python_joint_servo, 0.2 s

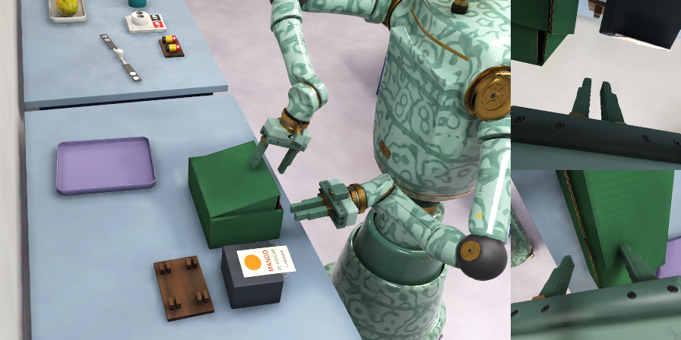R joints 105 8 -118 104 91 -77 34, 465 -4 928, 36 0 -93, 93 2 36, 70. L joints 38 48 -85 125 -21 -99 130, 459 190 948, 100 5 -7, -5 100 -2, 15. Torso joints 343. Base. Camera 888 1059 1822, -27 -73 -62, -96 27 9
right.servo_j([1.835, 0.143, -2.059, 1.807, 1.585, -1.339, 0.589])
right.gripper.move(0.070)
left.servo_j([0.672, 0.833, -1.488, 2.184, -0.367, -1.734, 2.264])
left.gripper.move(0.015)
torso.move(0.343)
base.move(0.000, 0.000, 0.000)

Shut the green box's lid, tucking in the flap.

right.servo_j([1.787, 0.129, -2.092, 1.809, 1.487, -1.329, 0.650])
